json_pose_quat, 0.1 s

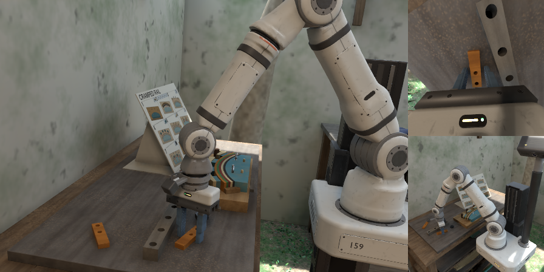R 260 -419 38, 0 0 -100, -27 -96 0, 37. Base. Camera 963 -255 457, -95 -20 -25, -23 97 7
{"arm": {"position": [0.260, -0.419, 0.038], "rotation": [0.002, 0.991, -0.135, -0.002], "gripper": 0.037}, "base": [0.000, 0.000, 0.000]}

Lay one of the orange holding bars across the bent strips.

{"arm": {"gripper": 0.000}}
